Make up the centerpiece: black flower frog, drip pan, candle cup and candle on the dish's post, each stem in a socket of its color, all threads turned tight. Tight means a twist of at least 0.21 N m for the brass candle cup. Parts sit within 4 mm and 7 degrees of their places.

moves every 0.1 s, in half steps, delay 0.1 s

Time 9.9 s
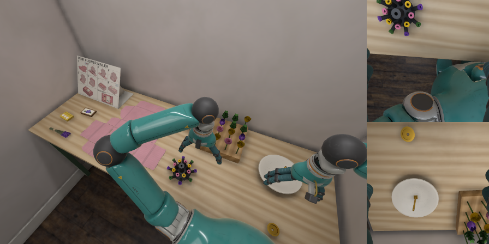C550 R583641297499600500409499541126t500425646i512574647m488574647e648607267 L513640328501600500591499459126t500575645i512426647m488426647e444609314

hold
B500501500
B499504500
B498508500
B498512499
B497516499
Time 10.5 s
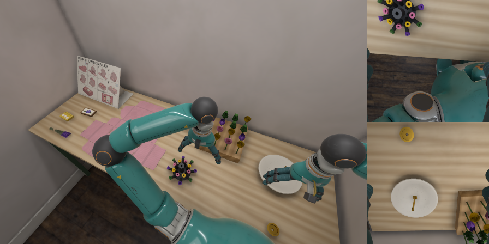C550 R581641297499600500409499541126t500425646i512574647m488574647e645607268 L511640328501600500591499459126t500575645i512426647m488426647e441609315

B496519499
B495522499
B495525499
B494529499
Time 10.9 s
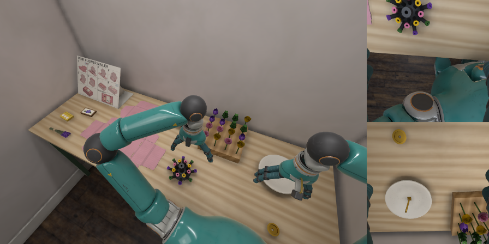C550 R574641299499600500409499541126t500425646i512574647m488574647e638607269 L504640330501600500591499458126t500575645i512426647m488426647e435609316

B494531498
B494533498
B493535498
B492537498
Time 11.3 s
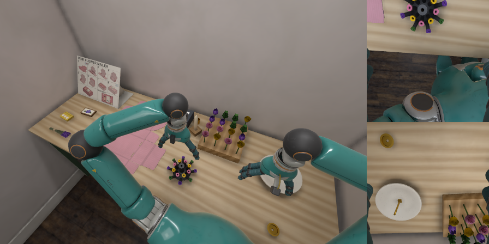C550 R561641301499600500409499542126t500425646i512574647m488574647e626607272 L491640333501600500591499458126t500575645i512426647m488426647e422609320

B492538498
B492539498
B492539498
B493539498
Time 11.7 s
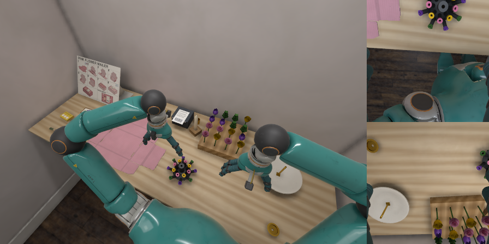C550 R545641305499600500409499542126t500425646i512574647m488574647e609607275 L475640337501600500591499458126t500575645i512426647m488426647e406609324

B493538499
B492538498
B492536498
B493534498
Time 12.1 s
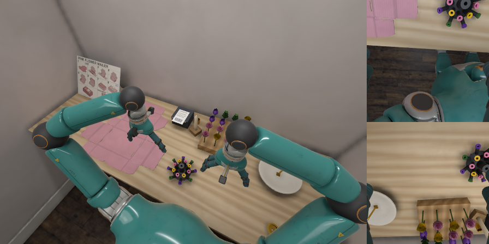C550 R529641309499600500410499543126t500425646i512574647m488574647e593607278 L459641341501600500590499457126t500575645i512426647m488426647e390609329

B494533499
B494530499
B495528499
B495525498
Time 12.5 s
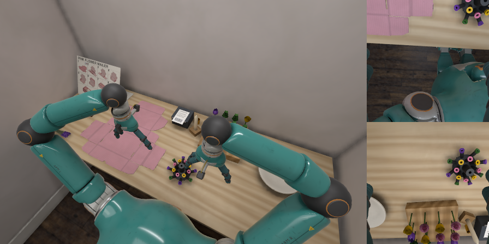C550 R515641312499600500410499543126t500425646i512574647m488574647e579607281 L446641345501600500590499457126t500575645i512426647m488426647e376609333

B496521499
B496517499
B497514499
B498510499
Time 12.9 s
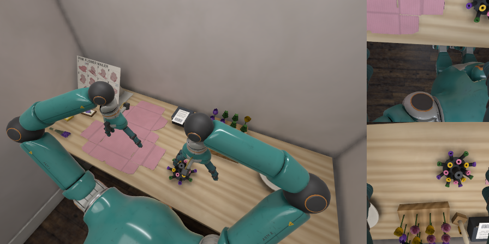C550 R506641314499600500410500543126t500425646i512574647m488574647e570607283 L436641347501600500590499456126t500575645i512426647m488426647e367609335

B499506500
hold
hold
hold
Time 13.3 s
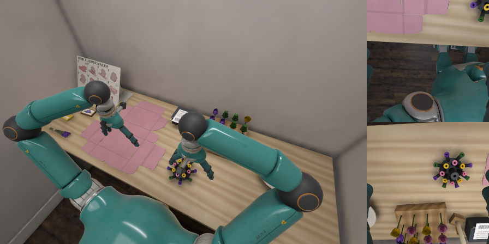C550 R503641315499600500410499543126t500425646i512574647m488574647e567607284 L434641348501600500590499456126t500575645i512426647m488426647e365609336

hold
hold
R504502501t500504500i500496500m500496500 L497500505503500499500
R515506503500504500500t500512500i500488500m500488500 L491502516506500499500
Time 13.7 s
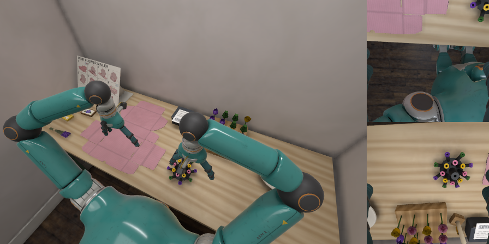C550 R503641315499600500410499543126t500425646i512574647m488574647e567607284 L434640348501600500590499456126t500575645i512426647m488426647e365609336

R546516510500508500500 L476506542510500500500
R579528516500514500500t500510499i500490499m500490499 L461510568517500500500
R602538522500518500500t500507499i500489499m500489499 L451514585526500498500
R609540522500520500500t500506500i500489500m500489500e553546451 L448514590531500497500
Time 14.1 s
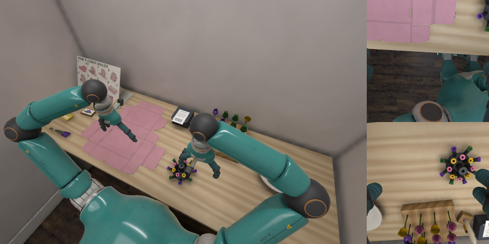C550 R512644317499600500413499549106t500438646i512561647m488561647e573612280 L429642356502600508590502456126t500575645i512426647m488426647e361613338

R610540520498522499500t500506500i500488500m500488500e545542449 L448514590533500498500
R610538520498522499500t500506500i500487500m500487500 L448514590533500498500
R611540523501524498500t500508500i500488500m500488500 L446516592536500498500
R609540524501524498500t500508500i500488500m500488500 L448516593536500498500
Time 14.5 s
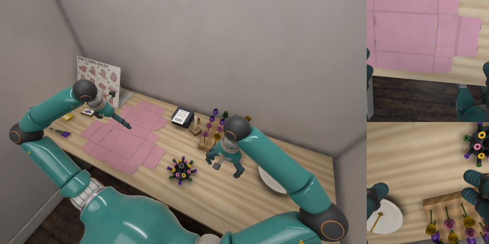C550 R536653322499600499421500562084t500445645i512546647m488546647e584622270 L418645377504595530590510458126t500575645i512426647m488426647e352625343

R609538522500524500500t500509500i500488500m500488500 L448516593533500498500
R609538522498524499500t500509500i500494500m500494500 L448514590533500498500
R609540522499524497500t500509500i500495500m500495500e513520475 L450514587530500499500
R609540522501526498500t500511500i500496500m500496500 L454514580524500500500
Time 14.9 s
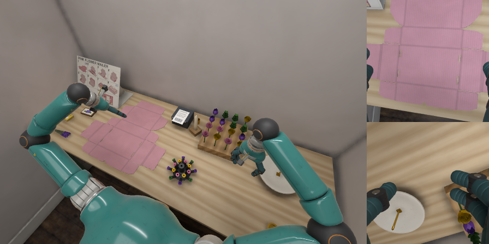C550 R560661327499600499434500575061t500456646i512533647m488533647e589629263 L407647397506585552590517461126t500575645i512426647m488426647e346642348

R609538522501524498500t500508500i500499500m500499500 L467510558517500500500
R611540523501524498500t500506499i500494499m500494499 L481506535512500501500
R609540524501522498500t500503500i500499500m500499500 L491502516
R608538523501520498500t500506499i500496499m500496499
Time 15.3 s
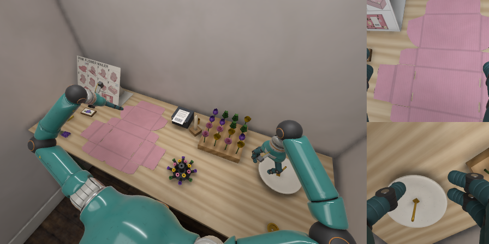C550 R584670332499600500449500586047t500466645i512530646m488530646e591634260 L399649410507577563591522464126t500575645i512426647m488426647e344653350

R602536522501518498500t500515497i500490498m500490498
R591534519501516498500t500502500i500499500m500499500 L500500500
R566524517501512498500t500497501i500504501m500504501
R541514511501508498500e498498518
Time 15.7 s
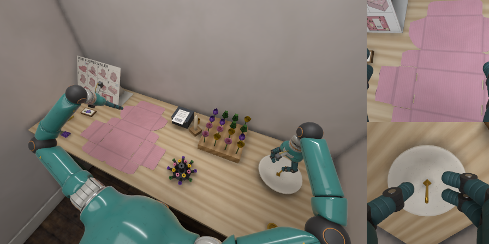C550 R608679336499600500462500593033t500474644i512524646m488524646e592638266 L399650411506577564590522464126t500575645i512426647m488426647e344654350

R518506505
hold
hold
hold
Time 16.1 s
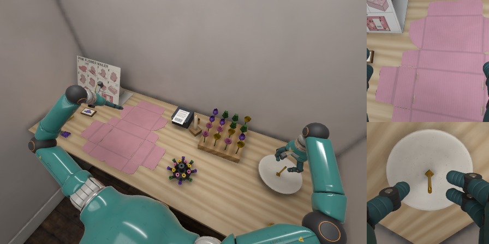C550 R612680337500600500464500593042t500470645i512529646m488529646e591637267 L399650411506577564591523464126t500575645i512426647m488426647e344654350

R492500502500498500500
R481500504500496500500
R448498505500488500500
R412498508500482500500
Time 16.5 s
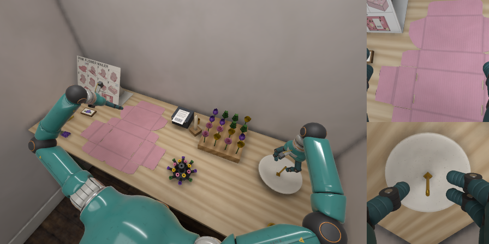C550 R609680338500600500462500593043t500470645i512529646m488529646e591637266 L399650411506577564590523464126t500575645i512426647m488426647e344654350

R387498509500476500500
R377500513500472500500
R376500514499468502500e492486519
R376500514499466502500
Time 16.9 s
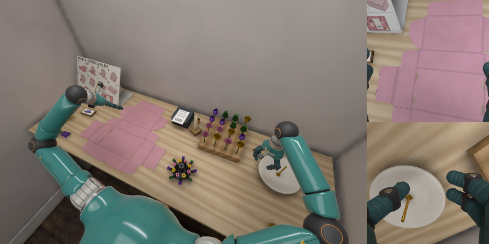C550 R584680340501600500445500584043t500470645i512529646m488529646e591637266 L399650411506577564591523464126t500575645i512426647m488426647e344654350

R376500511500466500500
R376500511500466500500
R377500513499466502500
R377500513499464502500e475484558
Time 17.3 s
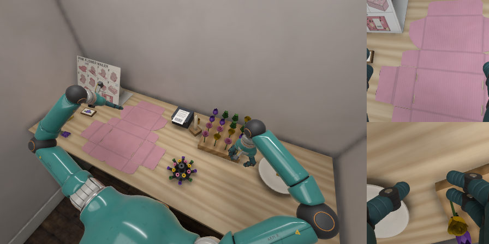C550 R557679342501600500426501567043t500470645i512529646m488529646e589634273 L399649411506577564590523464126t500575645i512426647m488426647e344654350

R377502513499464502500e469484563
R376502511499466502500e462486569
R377504513499466502500e454486573
R377504513502468501500e446486575 L500498500501500498500
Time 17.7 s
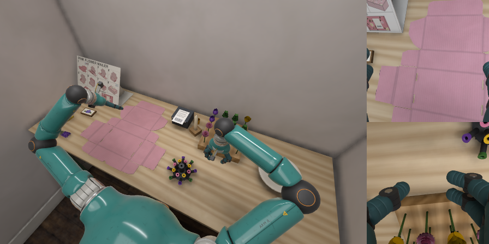C550 R531680344501600499411501546043t500470645i512529646m488529646e582631288 L399650411506577564590523464126t500575645i512426647m488426647e344654350

R376506511502470501500e441490576
R378510511499470502500e433494576
R387514512499474502500e432494567
R406522510500478500500
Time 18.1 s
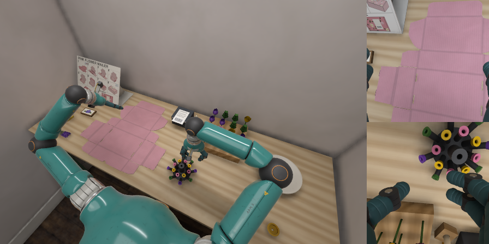C550 R504682347500600499403501524043t500470645i512529646m488529646e569628304 L399649411507576564591522464126t500575645i512426647m488426647e344654350

R439520507502486501500
R476514503
R497506501
hold
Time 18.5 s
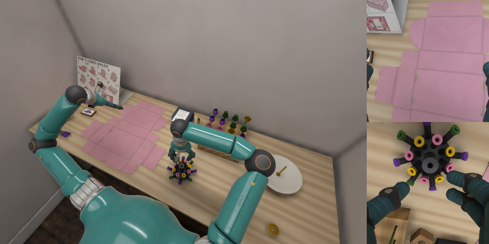C550 R493685348500600500401500516043t500470645i512529646m488529646e559629312 L399649411507577564591522464126t500575645i512426647m488426647e344654350

hold
hold
R500512500500498500500i500499500m500499500
R498524499
R497534498
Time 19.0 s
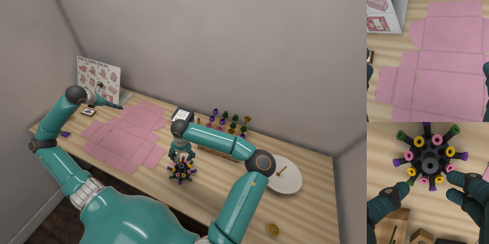C550 R493687348500600500401500516042t500470645i512529646m488529646e560631313 L399649411507576564591522464126t500575645i512426647m488426647e344654350

R496542499502500501500
R496550499
R498550499
R498548499e503520507
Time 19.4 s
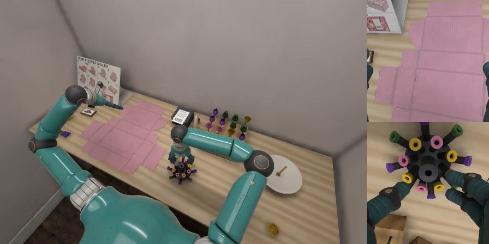C550 R492696347500600500401500515042t500470645i512529646m488529646e560636315 L399649411507577564591522464126t500575645i512426647m488426647e344654350

R500546500e501516506
R500538500
R500528500
R500514500
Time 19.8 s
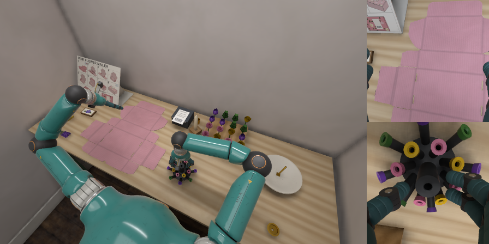C550 R492705347500600500401500515042t500470645i512529646m488529646e561638316 L399650411507577564591522464126t500575645i512426647m488426647e344654350

hold
R500500500
hold
Rt500504500i500496500m500496500
Ri500495500m500495500
Rt500504500i500495500m500495500
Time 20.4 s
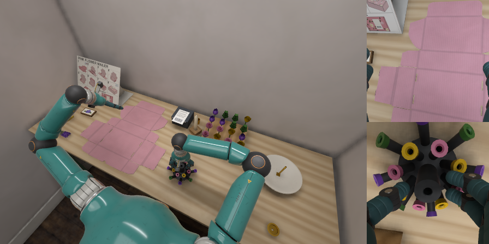C550 R492706347500600500401499515040t500471645i512528646m488528646e561639316 L399649411507576564591522464126t500575645i512426647m488426647e344654350

Rt500504500i500495500m500495500
Rt500504500i500495500m500495500
Rt500504500i500495500m500495500
Rt500504500i500495500m500495500
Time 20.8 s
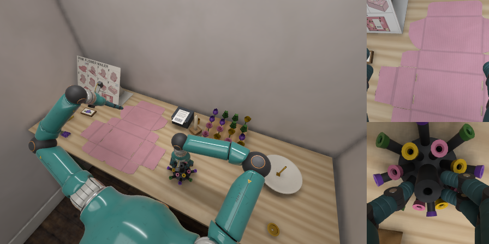C550 R492706347500600500401499515029t500476645i512522646m488522646e561639316 L399649411507576564591522464126t500575645i512426647m488426647e344654350

Rt500504500i500495500m500495500
Rt500499500i500498500m500495500
Rt500501500i500499500m500499500
Rt500509497i500494498m500495498
Rt500517494i500488496m500490496
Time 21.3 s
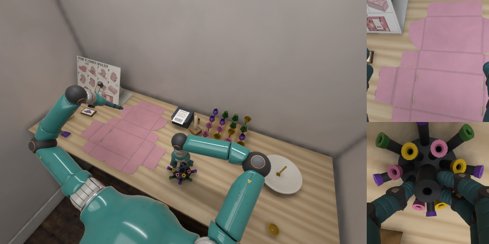C550 R492706347499600500401499515023t500478646i512518647m488517647e561639316 L399649411507577564591522464126t500575645i512426647m488426647e344654350

R500498500
R500486500i500488496m500489496
R500468500
R509448501t500517493i500487495m500487495
R524432500t500519492i500485494m500486494
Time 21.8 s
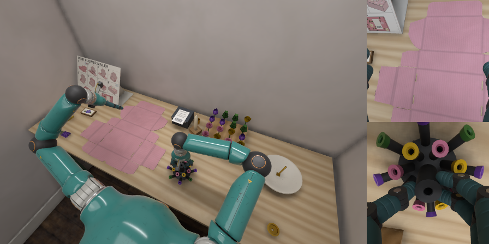C550 R492704347499600500401499515019t500480645i512517647m488516646e561638316 L399649411507577564591522464126t500575645i512426647m488426647e344654350

R556428497t500521491i500484493m500484493
R587432494500498500500e554474440
R607442493m500484494e560482430
R614448493498498499500i500484494m500485494e559492429
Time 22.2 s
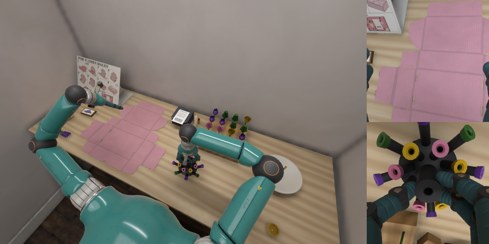C550 R503690347499600501401499515019t500481645i512517646m488516646e568633307 L399649411507576564591522464126t500575645i512426647m488426647e344654350

R615456495e553498430
R617460496e547502432
R618464494498498499500e542504432
R618468494e533502438
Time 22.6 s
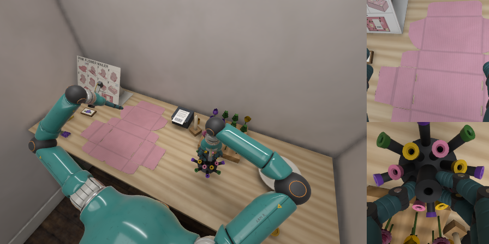C550 R528680346499600500401499514019t500481645i512517646m488516646e580632292 L399649411507576564591522464126t500575645i512426647m488426647e344654350

R620470495500498500500
R620474495
R623478495
R623482495498498499500
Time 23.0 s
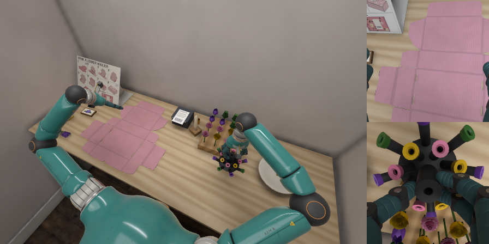C550 R554674345499600500401499513019t500481645i512517646m488516646e586633279 L399649411507576564591522464126t500575645i512426647m488426647e344654350

R623486495e509502472
R621488494501498498500
R620490495501498498500
R622496496
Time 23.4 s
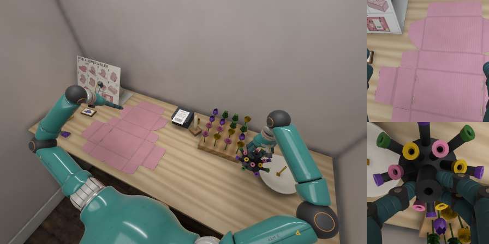C550 R581670344499600500401499511019t500481645i512517646m488516646e589635273 L399649411507576564591522464126t500575645i512426647m488426647e344654350

R622500496
R620506495501498498500
R613512495e493500527
R597514497499498497500
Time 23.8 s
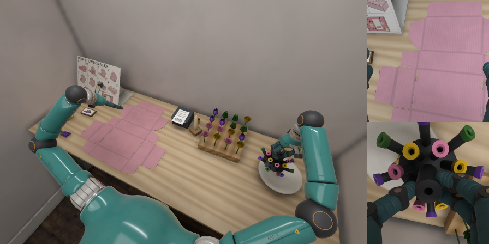C550 R611671343499600500401499510019t500481645i512517646m488516646e589637276 L399649411507577564591522464126t500575645i512426647m488426647e344654350

R563510500499498497500
R529508503
R508504503
hold
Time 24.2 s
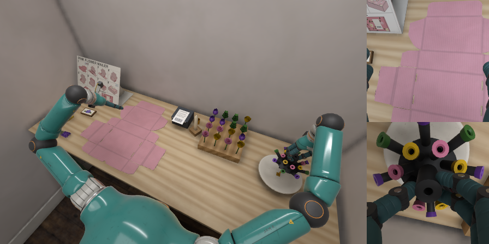C550 R623674342499600499400499510019t500481645i512517646m488516646e588638280 L399649411507577564591522464126t500575645i512426647m488426647e344654350

R499498502
hold
hold
R499502502
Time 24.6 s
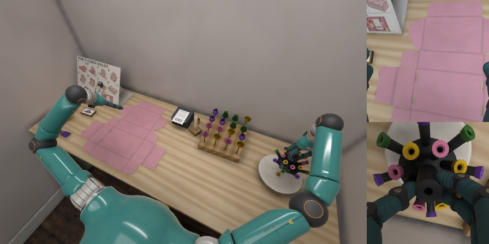C550 R623674342500600499400500510019t500481645i512517646m488516646e588638280 L399649411507577564591522464126t500575645i512426647m488426647e344654350

R499506502
R500510500
R501514498501498503500
R501518498
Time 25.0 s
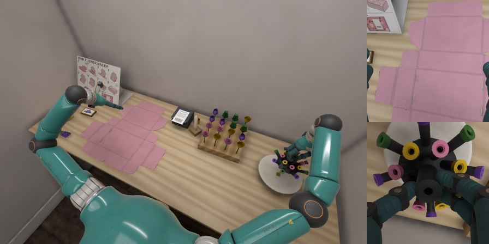C550 R623675343500600499400500510019t500481645i512517646m488516646e588639280 L399649411507577564591522464126t500575645i512426647m488426647e344654350

R501518498
R500516500500498500500
R500514500
R500512500
